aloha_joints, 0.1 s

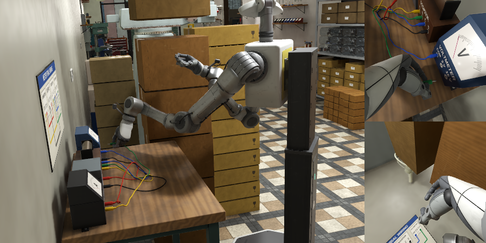R joints 19 12 -41 134 -38 -35 122, 500 20 459, 39 90 22, 78 -44 45, 12, tips 16 31 122, 18 71 124, 7 47 80, -11 43 71. L joints 45 3 -10 59 -11 -93 163, 796 235 47, 70 -5 -72, 51 -67 54, 0, tips 18 -39 122, 19 -62 123, 7 -48 68, -11 -47 61. Torso joints 796. Base. Camera -372 1701 656, 44 -86 -27, -89 -44 -6
[0.786, 0.049, -0.180, 1.031, -0.199, -1.623, 2.849, 0.00, 0.018, -0.039, 0.122, 0.019, -0.062, 0.123, 0.007, -0.048, 0.068, -0.011, -0.047, 0.061, 0.337, 0.211, -0.713, 2.341, -0.668, -0.617, 2.137, 0.11, 0.016, 0.031, 0.122, 0.018, 0.071, 0.124, 0.007, 0.047, 0.080, -0.011, 0.043, 0.071, 0.796, 0.000, 0.000, 0.000]

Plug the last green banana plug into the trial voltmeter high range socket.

[0.851, 0.056, -0.155, 0.873, -0.187, -1.529, 2.946, 0.00, 0.018, -0.049, 0.119, 0.021, -0.052, 0.118, 0.007, -0.048, 0.067, -0.011, -0.047, 0.061, 0.337, 0.212, -0.713, 2.342, -0.668, -0.616, 2.137, 0.11, 0.017, 0.031, 0.122, 0.018, 0.070, 0.124, 0.007, 0.047, 0.080, -0.011, 0.043, 0.072, 0.796, 0.000, 0.000, 0.000]
